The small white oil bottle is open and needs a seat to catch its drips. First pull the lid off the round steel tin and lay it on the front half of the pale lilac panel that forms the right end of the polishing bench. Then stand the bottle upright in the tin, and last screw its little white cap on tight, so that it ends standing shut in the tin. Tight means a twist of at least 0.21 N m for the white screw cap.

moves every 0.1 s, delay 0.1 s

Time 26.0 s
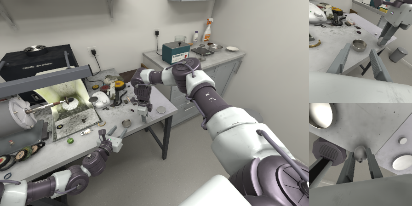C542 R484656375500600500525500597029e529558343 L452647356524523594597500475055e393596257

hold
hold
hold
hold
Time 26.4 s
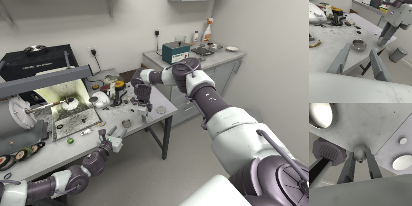C542 R484656375500600500525500597029e529558343 L452647356524523594597500475055e393596257

hold
R501498499
R501494499
R500488499
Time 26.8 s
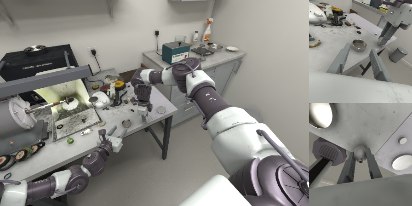C542 R484655375500600500525500597029e529558343 L452647356524523594597500475055e393596257

R496479498
R490474496
R475479492
R460488488
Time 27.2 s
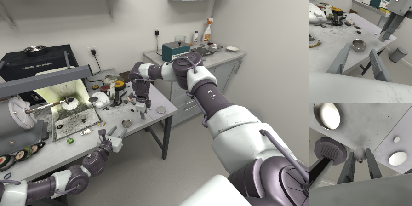C542 R479647374499600500525501597029e526553343 L452647356524523594597500475055e392596257

R451495487
R450498487
R459503489
R468509491501500500500
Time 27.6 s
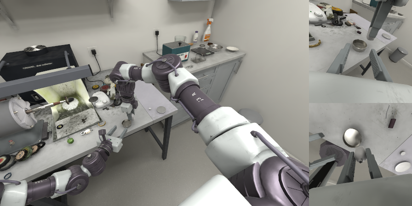C542 R461647370500600499525501597029e508554337 L452647356524523594597500475055e393596257

R483516494
R494519497
R501516499
R502511499500500501512
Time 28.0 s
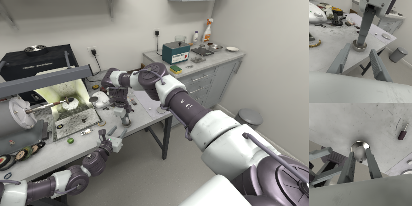C542 R456654369500600500525500597029e501560334 L452647356524523594597500475055e393596257

R501505499
R501501498
hold
hold
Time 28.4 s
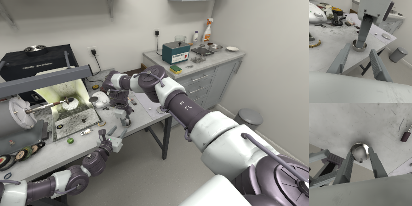C542 R455655369500600500525500597041e501561334 L452647356524523594597500475055e393596257

hold
hold
hold
R503499498
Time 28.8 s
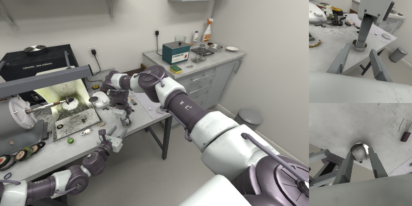C542 R455655369500600500525500597041e501561334 L452647356524523594597500475055e393596257

hold
hold
hold
R501495498
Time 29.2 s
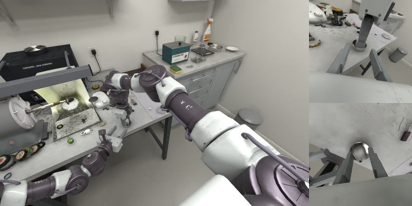C542 R456655369500600500525500597041e501561335 L452647356524523594597500475055e393596257

R501489498500501500503
R501481498500502500500
R503475499500503500504 L501499500
R509471505500505500500 L502500505501500500500
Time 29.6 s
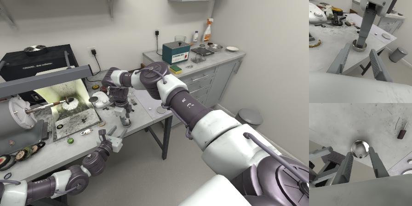C542 R456649369500600500527500596047e503556335 L452647356524523594597500475055e393596257

R517474513500507501500 L504502512502500500495
R527488523501508501500 L507504522502500499500
R535504530501509502497 L510506530502500499495
R538513534501509502500 L510505530
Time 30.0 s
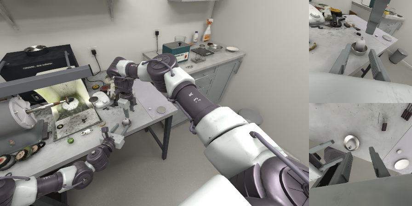C542 R465643378498600501538500593046e510553339 L455649364525520595597500475047e399599261

R539514536501509503496 L508504526501500500500
R538514534502509503500 L505502517
R538513533502509502500 L503501510
R535512529502509502500e495522497 L501500504
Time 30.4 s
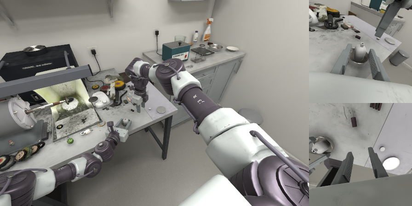C542 R481650393495600503550500587042e515560340 L457650373525519595597500475047e406600265

R528510525502507502500e490522496
R522507517501505501500 L499499499
R513503510501503500500
R506500503
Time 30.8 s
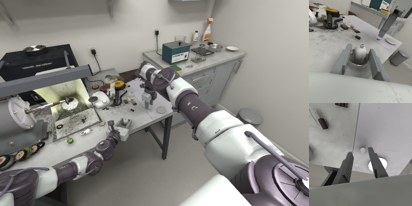C542 R490653402493600504556501583042e512566339 L457650373525519595597500475047e406600265

hold
hold
R501499496 L500499499500500500471
hold
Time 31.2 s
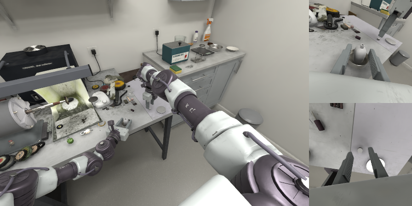C542 R490653403493600505557500582042e512567339 L457650373525519595597500475047e406600265

hold
hold
hold
hold
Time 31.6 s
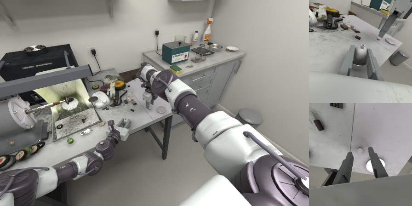C542 R490653403493600505557500582042e512567339 L457650373525519595597500475030e406600265

hold
hold
hold
hold
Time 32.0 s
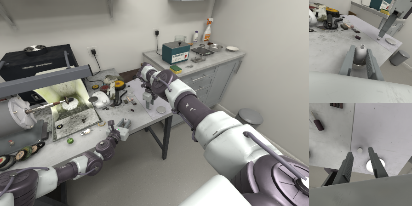C542 R490653403493600505557500582042e512567339 L457650373525519595597500475030e406600265

hold
hold
R500498494 L499498498
hold
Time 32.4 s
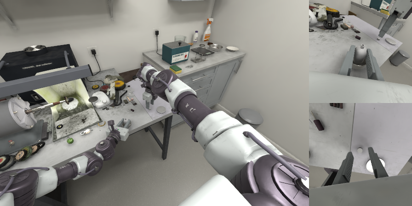C542 R490653402493600505556500583042e512566339 L457650373525519595597500475030e406600265

hold
L500499498
hold
hold
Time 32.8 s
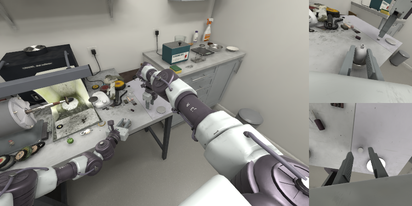C542 R490653402493600505557500582042e512566339 L457650373525519595597500475030e406600265

R501503496500500501494
R501508495500500501486
R502514495
R501516496501500500492
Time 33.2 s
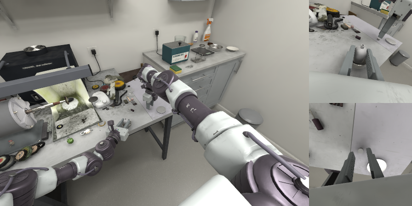C542 R490657402492600504557501582028e513569338 L457650373525519595597500475030e406600265

R500513496
R500508497
hold
R501500496
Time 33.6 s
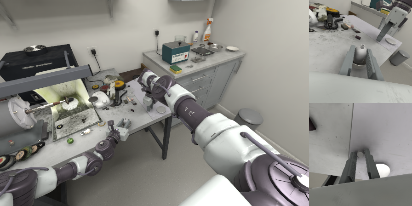C542 R490661402493600505557500582025e512572338 L457650373525519595597500475030e406600265

hold
R501500496500500500490
R501500496500500500490
R501500496500500500477
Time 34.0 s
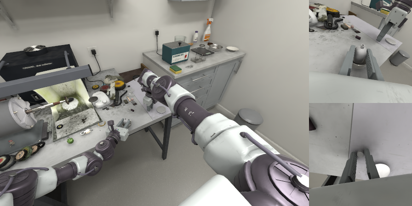C542 R490661402493600505557500583017e512572338 L457650373525519595597500475030e406600265

hold
hold
hold
hold
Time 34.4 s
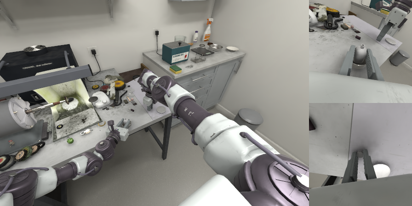C542 R490661402493600505557500583016e512572338 L457650373525519595597500475030e406600265

hold
R499493495500495500500
R496486492500489500500
R492476489500481500500
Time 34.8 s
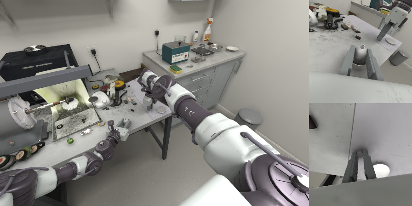C542 R489659401492600504550500586016e513569338 L457650373525519595597500475030e406600265

R489470484500474500500
R486469480500469500500
R482473476500468500500
R477479472500466500500e496484498
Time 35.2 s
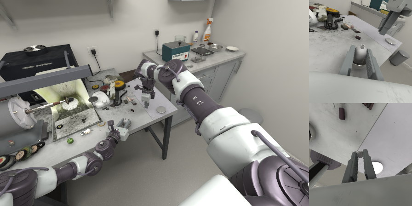C542 R483648395491600502512499599016e518555341 L457650373525519595597500475030e406600265

R473485470499466500500e488489497
R471490467499466499500e484491496
R470493467500466499500
R468492467500466500500
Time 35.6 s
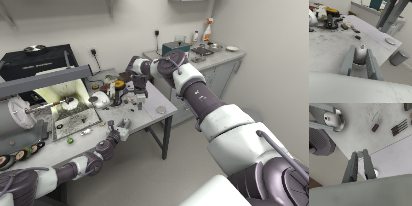C542 R471643383492600497464499593016e516549340 L457650373524519595597500475030e406600265

R470494467499466500500
R471493469499467500500
R473494471500470500500
R479495478500478500500
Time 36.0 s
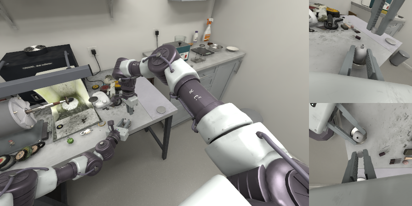C542 R458641370495600493423500563016e507545336 L457650373525519595597500475030e406600265

R487497484500485500500
R495498492
R499499497500498501500 L501499499
hold
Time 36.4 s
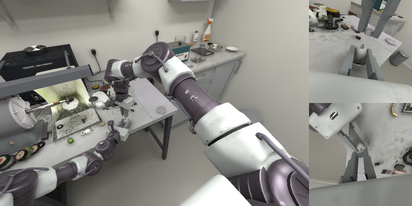C542 R456640368495600493417500556016e505544335 L457650373525519595597500475030e406600265

hold
hold
hold
hold
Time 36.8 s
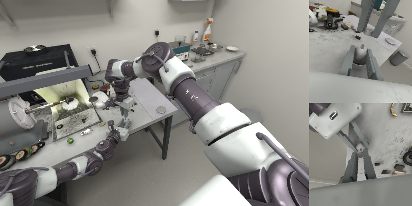C542 R456641368495600493417500556016e505544335 L457650373525519595597500475030e406600265

R501499500
R500499501
hold
hold
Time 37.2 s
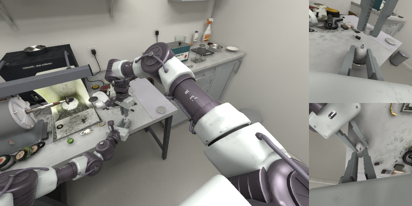C542 R455641368495600493417500556016e504544335 L457650373525519595597500475030e406600265

R501499498
hold
R501501498
R501506498
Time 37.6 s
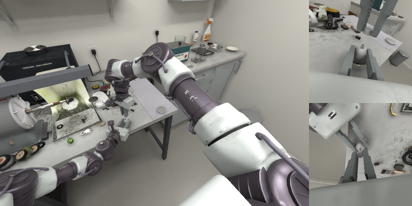C542 R456641368495600493417500556016e504544335 L457650373525519595597500475030e406600265

R501511497
R501514497
R501513498
R500510499
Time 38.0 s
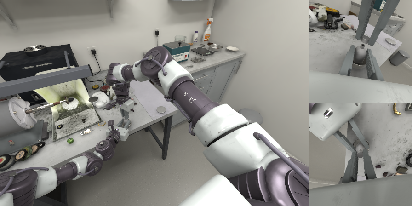C542 R456647368495600493417500556016e504548335 L457650373525519595597500475030e406600265

R501506498500502500500
R501502498500508500500
R501501498500517500500
R501501499500527500500
